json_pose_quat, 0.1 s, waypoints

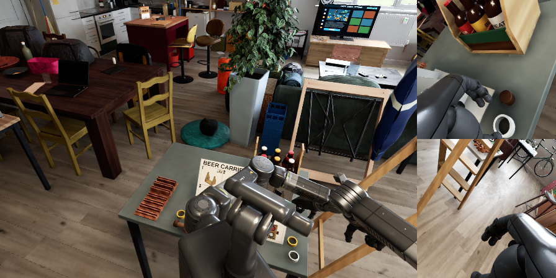R 432 -29 321, 2 0 -100, 84 -54 1, 51, tips 15 14 124, 23 79 125, 6 80 125, -10 40 66, -22 39 59. L 532 236 76, 0 0 -100, 17 -99 0, 49, tips 15 -15 124, 24 -79 125, 6 -79 125, -10 -41 66, -21 -38 59. Base. Camera -173 -194 993, 37 72 -59, 89 -45 1
{"right": {"position": [0.432, -0.029, 0.321], "rotation": [0.002, 0.879, 0.477, 0.008], "gripper": 0.051, "thumb": [0.015, 0.014, 0.124], "index": [0.023, 0.079, 0.125], "middle": [0.006, 0.080, 0.125], "ring": [-0.010, 0.040, 0.066], "little": [-0.022, 0.039, 0.059]}, "left": {"position": [0.532, 0.236, 0.076], "rotation": [0.001, -0.997, -0.083, -0.001], "gripper": 0.049, "thumb": [0.015, -0.015, 0.124], "index": [0.024, -0.079, 0.125], "middle": [0.006, -0.079, 0.125], "ring": [-0.010, -0.041, 0.066], "little": [-0.021, -0.038, 0.059]}, "base": [0.000, 0.000, 0.000]}

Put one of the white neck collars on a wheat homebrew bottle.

{"right": {"rotation": [0.003, 0.879, 0.476, 0.000], "gripper": 0.050, "ring": [-0.010, 0.041, 0.066], "little": [-0.021, 0.039, 0.059]}, "left": {"position": [0.526, 0.232, 0.048], "rotation": [0.001, -0.992, -0.123, 0.000], "thumb": [0.015, -0.016, 0.124], "middle": [0.006, -0.078, 0.125], "little": [-0.021, -0.039, 0.059]}}
